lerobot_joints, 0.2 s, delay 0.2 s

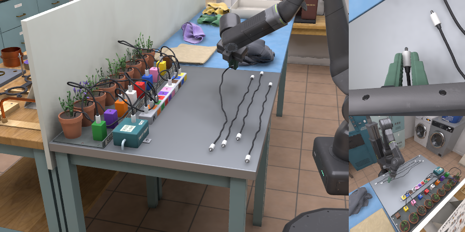R joints 21 30 92 -40 58 -55, 462 -341 76, -10 -54 -83, -83 50 -23, 12. Torso joints 281. Base. Camera 535 1300 640, 9 -90 -43, -100 -9 -3
{"j1.pos": 21.3, "j2.pos": 29.9, "j3.pos": 91.7, "j4.pos": -39.8, "j5.pos": 58.0, "j6.pos": -55.1, "grip.pos": 11, "t1.pos": 280.8, "forward.pos": 0.0, "left.pos": 0.0, "turn_left.pos": 0.0}

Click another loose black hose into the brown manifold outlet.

{"j1.pos": 21.1, "j2.pos": 29.5, "j3.pos": 85.0, "j4.pos": -27.4, "j5.pos": 58.9, "j6.pos": -50.7, "grip.pos": 0, "t1.pos": 280.8, "forward.pos": 0.0, "left.pos": 0.0, "turn_left.pos": 0.0}
